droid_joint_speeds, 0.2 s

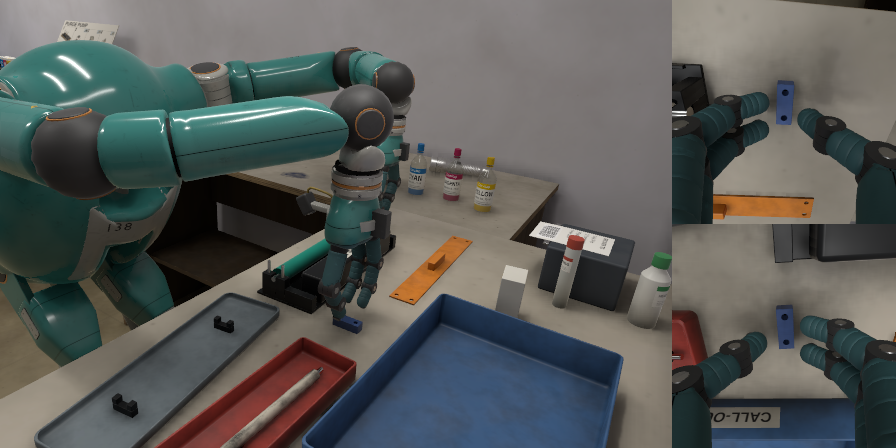R joints 120 38 -66 58 -94 99 136, 650 -81 41, 0 -1 -100, 0 100 -1, 24, tips 0 -21 146, 12 20 147, -12 20 147. L joints 117 79 -75 103 100 -90 -39, 529 252 41, 0 0 -100, 1 100 0, 20, tips 0 19 145, 12 -19 146, -12 -19 146. Torso joints 312. Camera 910 -567 379, -47 79 -39, 85 52 5

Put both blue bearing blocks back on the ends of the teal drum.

[-0.09, -0.01, -0.03, 0.03, -0.04, -0.09, 0.02, 0.81, 0.000, 0.000, 0.000, 0.000, 0.000, 0.000, 0.000, 0.000, 0.000, -0.09, -0.03, -0.04, 0.05, -0.13, 0.08, 0.05, 0.81, 0.000, 0.000, 0.000, 0.000, 0.000, 0.000, 0.000, 0.000, 0.000, 0.000]
